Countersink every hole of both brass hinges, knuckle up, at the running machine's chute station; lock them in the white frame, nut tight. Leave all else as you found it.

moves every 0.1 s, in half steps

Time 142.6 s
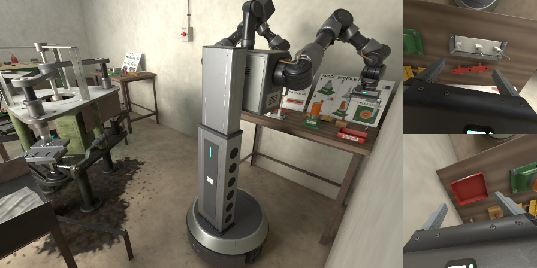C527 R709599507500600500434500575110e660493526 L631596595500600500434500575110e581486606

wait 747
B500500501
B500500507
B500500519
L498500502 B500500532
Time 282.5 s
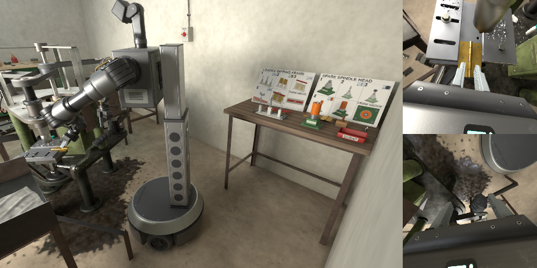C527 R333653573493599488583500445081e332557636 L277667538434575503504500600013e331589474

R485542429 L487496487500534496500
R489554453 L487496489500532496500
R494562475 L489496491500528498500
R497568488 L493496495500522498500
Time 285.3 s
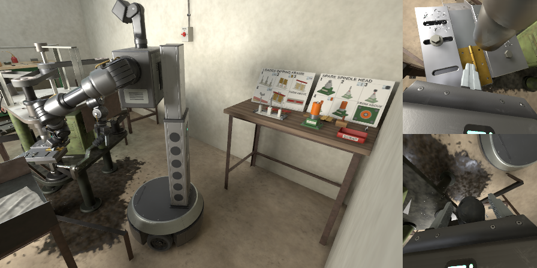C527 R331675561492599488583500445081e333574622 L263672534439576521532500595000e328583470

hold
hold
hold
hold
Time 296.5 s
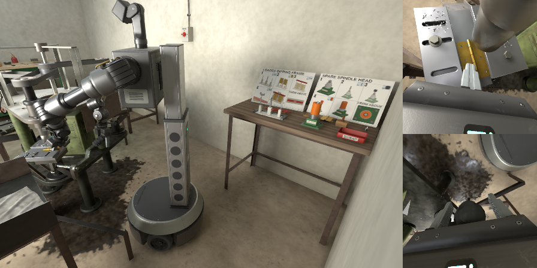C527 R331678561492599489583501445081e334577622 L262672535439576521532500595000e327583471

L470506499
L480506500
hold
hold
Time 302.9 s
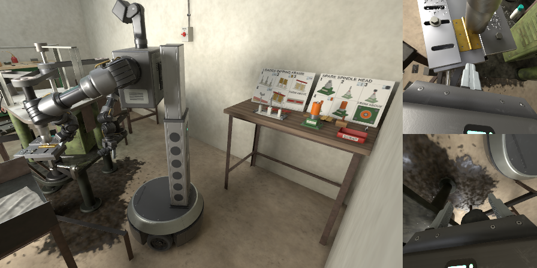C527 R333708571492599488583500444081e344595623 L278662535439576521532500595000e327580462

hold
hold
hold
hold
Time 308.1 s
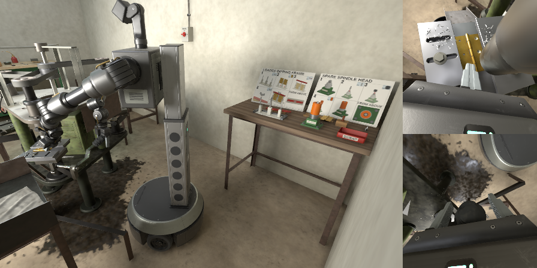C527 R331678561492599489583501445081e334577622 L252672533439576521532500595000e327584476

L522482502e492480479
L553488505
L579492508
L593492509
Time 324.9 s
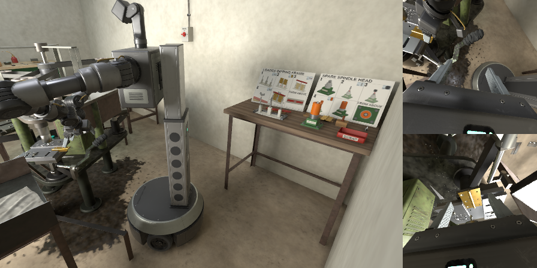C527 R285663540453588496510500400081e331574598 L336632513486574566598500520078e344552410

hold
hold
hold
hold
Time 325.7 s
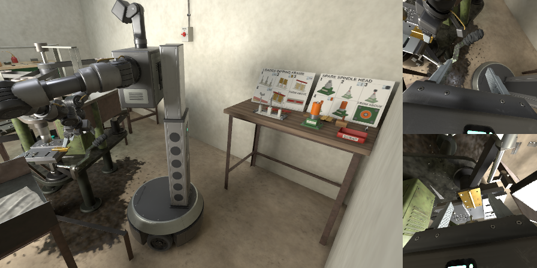C527 R285663540453588495510500400081e331574598 L336632513486574566598500520078e344552410

hold
hold
R494512501500500500496
R486526499
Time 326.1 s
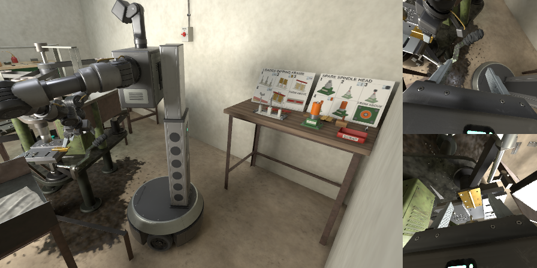C527 R285664540453588495510500400081e332574598 L336632513486574566598500520078e344552410

R480538498500498500496
R476540498e508516477
R480536498
R484528500500498502500 L500500500500502500500
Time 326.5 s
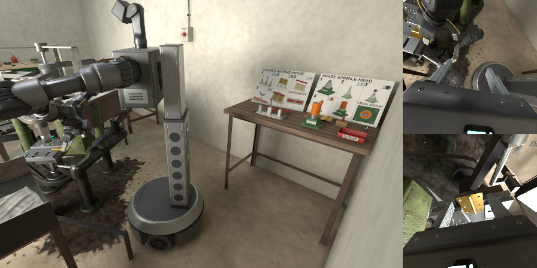C527 R280671540453588495510500401077e333578593 L336632513486574566598500520078e344552410

R488522497
R490520499
R494512501
R498506500
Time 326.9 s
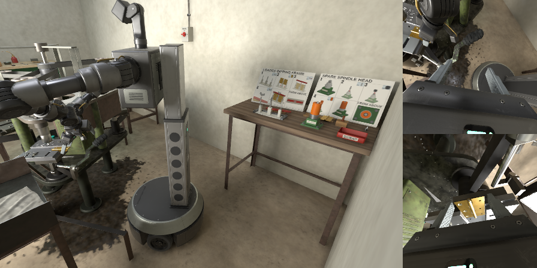C527 R278675540453588495511500401077e335580591 L336632512487574566598500519078e344552410

hold
R500500500500500500496
hold
R500498500500500500496
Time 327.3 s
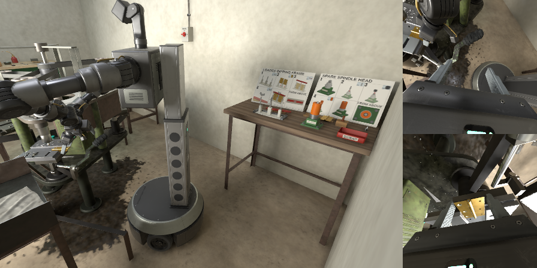C527 R278676540453588495511500401073e335581591 L336632512487574566598500519078e344552410

R500498500500500500496
hold
R500500500500500500496
R500500500500500500496
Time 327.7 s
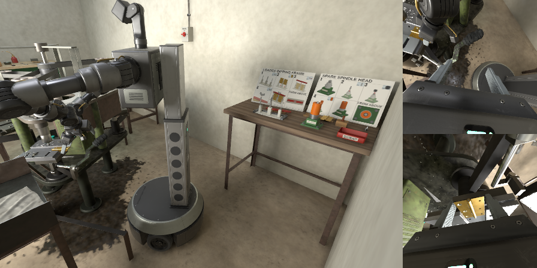C527 R278675540453588495511500401069e335580591 L336632512487574566598500519078e344552410

hold
R500500500500500500496
hold
R500500500500500500496
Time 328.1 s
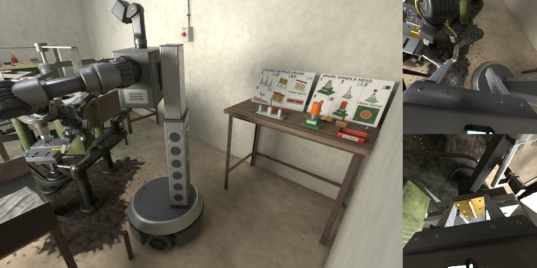C527 R278675540453588495511500401062e335581591 L336632512487574566598500519078e344552410

hold
R500500500500500500496
R500500500500500500505
hold
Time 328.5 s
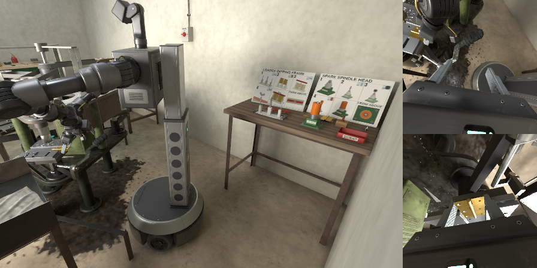C527 R278675540453588495511500401061e335581591 L336632512487574566598500519078e344552410

hold
hold
hold
hold
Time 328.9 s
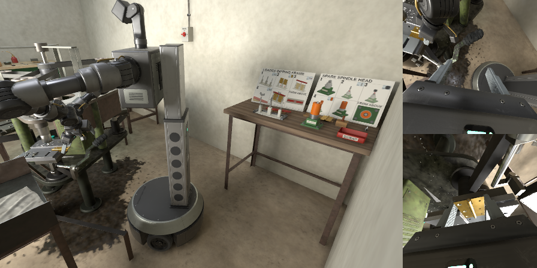C527 R278675540453588495511500401061e335581591 L336632512487574566598500519078e344552410

hold
R500498500
R502486502
R504470502
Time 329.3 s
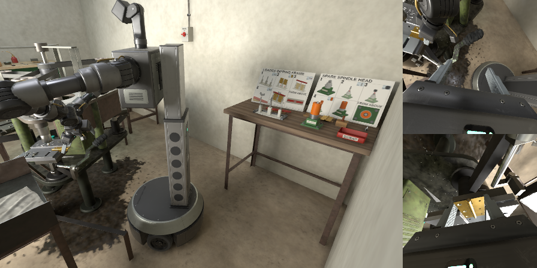C527 R278675540453588495511500401061e335580591 L336632512487574566598500519078e344552410

R512460503500496500500
R525458506500492500500 L502498502
R547460510500484500500e485470554
R566464514500478500500e486468564
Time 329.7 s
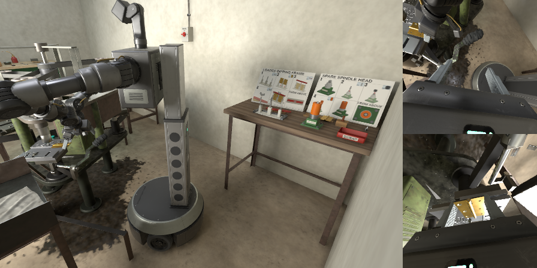C527 R283667540453588493517500401061e332575599 L336632513487574566598500519078e344552410

R584464518500470500500e489468573 L500500500
R590464517500466500500e493472571
R577466511500462500500e494470563
R558476500500460498500
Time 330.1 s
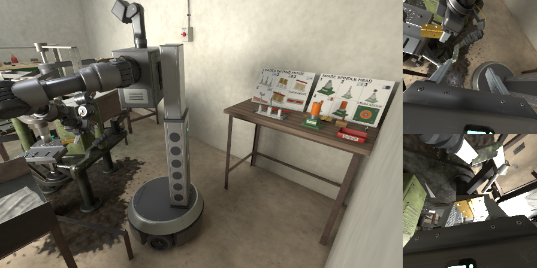C527 R299660544456588482538501408061e330569612 L336632513487574566598500519078e344552410

R540480494500458498500
R533482491500458500500
R531480491500460500500
R531482491500460500500e498478522
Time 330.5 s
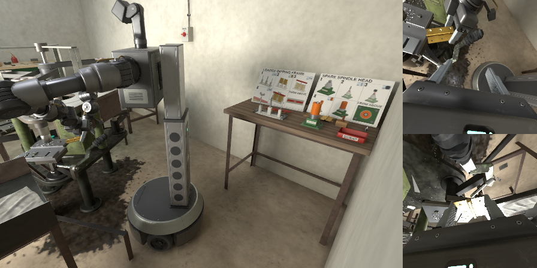C527 R307656542463588471563501422061e330565619 L336632513487574566598500519078e344552410

R531482491498460500500e498474520
R531482491498458500500e500478518
R531482491500460500500
R531480491500458500500
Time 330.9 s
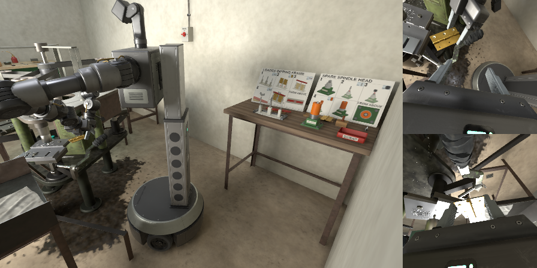C527 R313653540473588462582500442061e329561622 L336632513487574566598500519078e344552410

R531482493500460500500
R533482493500460500500
R531482493500460500500
R531482493500460500500e496474502
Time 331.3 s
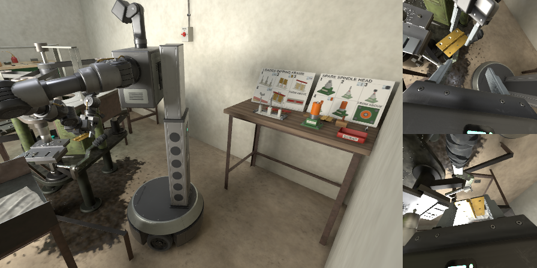C527 R318650539483588457593501464061e329557624 L336632513487574566598500519078e344552410

R533482493498460498500
R533482493498460498500
R531480493500460500500
R530482495500460500500
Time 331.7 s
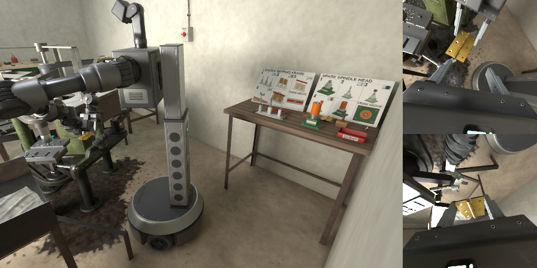C527 R326646538497588453600500495061e328553624 L336632513487574566598500519078e344552410

R528484495500464500500
R524488496500470500500
R518490496500478500500
R512492499500486500500
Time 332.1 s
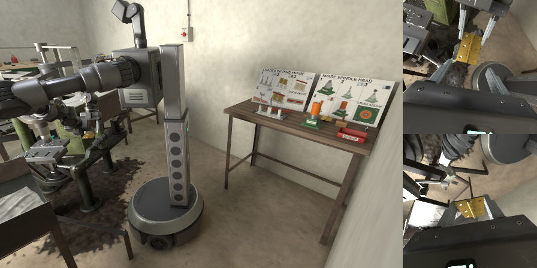C527 R330643537507588454599500516061e328550622 L336632513487574566598500519078e344552410

hold
R502498500498498500500
hold
hold
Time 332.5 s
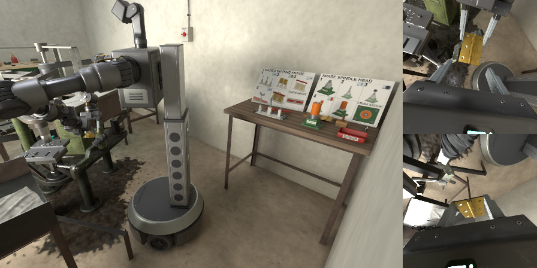C527 R331643537509588454598500519061e328549622 L336632513487574566598500519078e344552410

hold
hold
hold
hold
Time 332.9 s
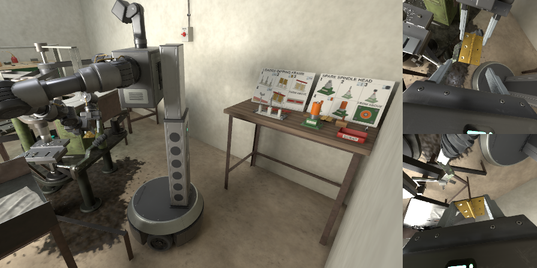C527 R331643537509588454598500519061e328550622 L336632513487574566598500519078e344552410

hold
hold
hold
hold
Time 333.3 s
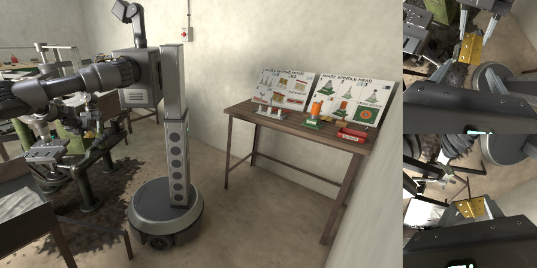C527 R331643537509588454598500519061e328550622 L336632513487574566598500519078e344552410

hold
hold
hold
hold
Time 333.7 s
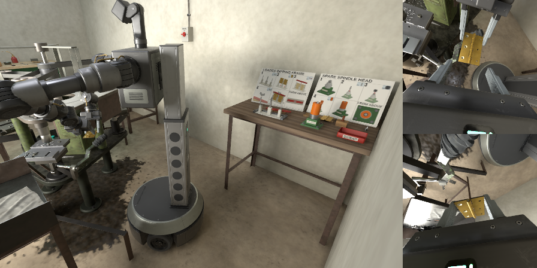C527 R331643537509588454598500519061e328550622 L336632513487574566598500519078e344552410

R500498502500500500507 L499510510500500500497
L496522520
L493532531
L489536533
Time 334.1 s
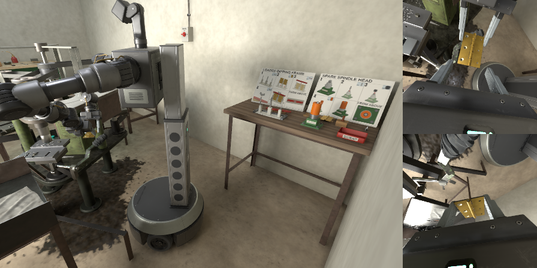C527 R331643537509588454598500519061e328549623 L335635516487574566598500519075e341555414

L493534531500502500500
L494528525
L496522520
L498518516
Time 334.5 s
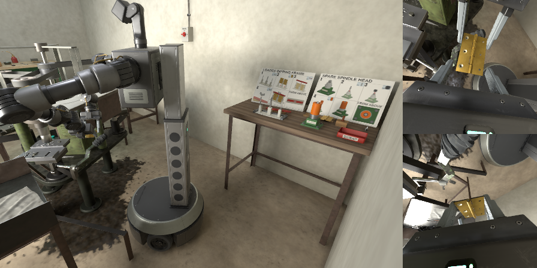C527 R331643537509588454598500519062e328549623 L334641521488574566598500518075e338560419

L499510510
hold
L500500502
L500500500500500500497
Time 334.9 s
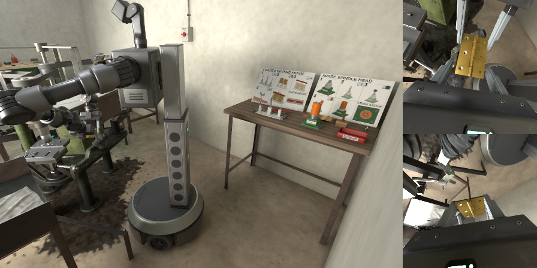C527 R331643537509588454598500519062e328549623 L333643523488574566598500518075e337561421

hold
L500500500500500500497
hold
L502500500500500500497
